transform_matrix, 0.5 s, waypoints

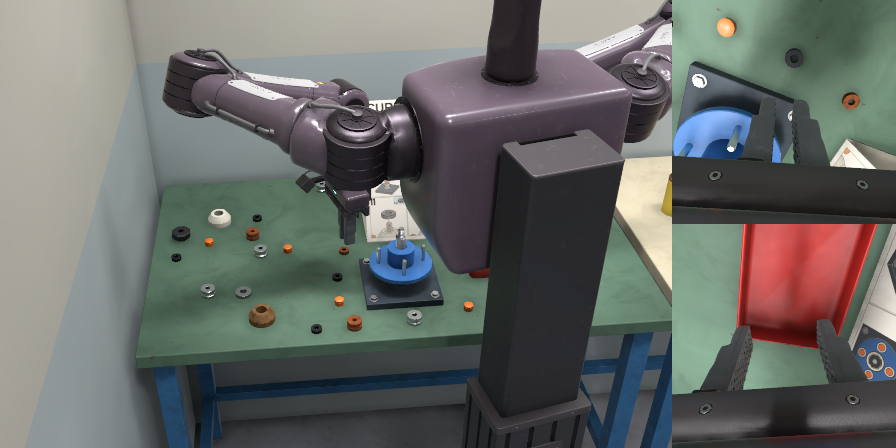R 294 -198 112, 0 0 -100, 100 5 0, 51. L 349 154 109, -1 0 -100, 100 10 -1, 13. Base. Camera -929 546 1047, 79 -23 -56, -29 -96 -2
right matrix: -0.048 0.999 -0.001 0.294 0.999 0.048 0.000 -0.198 0.000 -0.001 -1.000 0.112; gripper: 0.051
left matrix: -0.095 0.995 -0.009 0.349 0.995 0.095 0.004 0.154 0.005 -0.008 -1.000 0.109; gripper: 0.013
base: 0.000 0.000 0.000

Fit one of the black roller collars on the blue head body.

right matrix: -0.048 0.999 0.000 0.294 0.999 0.048 -0.001 -0.198 -0.001 0.000 -1.000 0.112
left matrix: -0.052 0.999 -0.001 0.357 0.999 0.052 0.003 0.175 0.003 -0.001 -1.000 0.043; gripper: 0.037
